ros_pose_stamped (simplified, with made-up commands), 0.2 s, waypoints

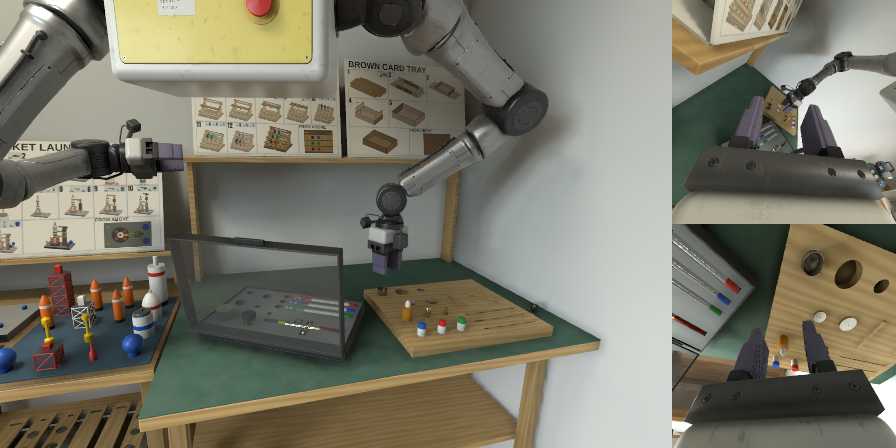R 265 -271 131, 0 1 -100, 71 -70 -1, 43. L 255 250 390, 47 -88 0, -76 -41 50, 47. Base. Camera -562 -199 422, 97 7 -22, 7 -100 2
right_pose: {position: {x: 0.2652, y: -0.2711, z: 0.1305}, orientation: {x: -0.922, y: -0.388, z: -0.001, w: 0.006}}
right_gripper: {position: 0.0429}
left_pose: {position: {x: 0.2548, y: 0.2500, z: 0.3905}, orientation: {x: 0.680, y: -0.193, z: 0.492, w: 0.509}}
left_gripper: {position: 0.0467}
base: {forward: 0.0000, left: 0.0000, turn_left: 0.000}

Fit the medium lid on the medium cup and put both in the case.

right_pose: {position: {x: 0.2823, y: -0.3318, z: 0.1235}, orientation: {x: -0.938, y: -0.347, z: 0.000, w: 0.000}}
left_pose: {position: {x: 0.2549, y: 0.2498, z: 0.3907}, orientation: {x: 0.680, y: -0.193, z: 0.492, w: 0.509}}
base: {forward: 0.0001, left: -0.0001, turn_left: 0.000}
